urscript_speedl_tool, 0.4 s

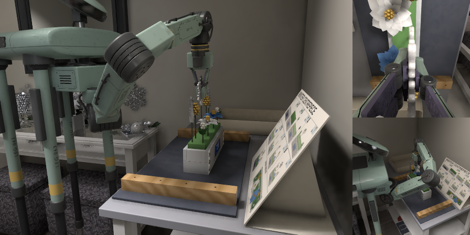R 88 134 980, 3 100 8, -95 0 32, 5. Base. Camera 383, -1 22 98, 100 3 0

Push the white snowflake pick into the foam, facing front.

speedl(in_tool([-0.003, 0.000, -0.025, 0.00, 0.00, 0.00]), a=5)
rq_move(255)
set_base([0.000, 0.000, 0.000])
